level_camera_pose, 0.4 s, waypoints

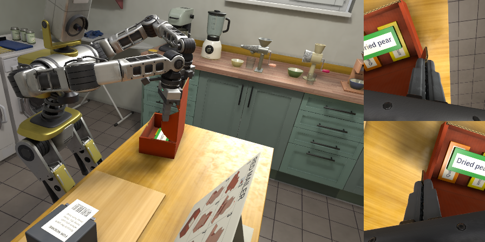R -14 461 889, -5 100 -2, -33 1 94, 1. L 35 458 1138, -4 100 4, 66 0 75, 1. Base. Camera 648, 5 47 88, 99 -10 0
R497615472495600498467501594001 L509615535496600504566500575001 B500500500

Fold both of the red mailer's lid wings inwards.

R495617477499600500515500599000 L505616528499600500525500597000
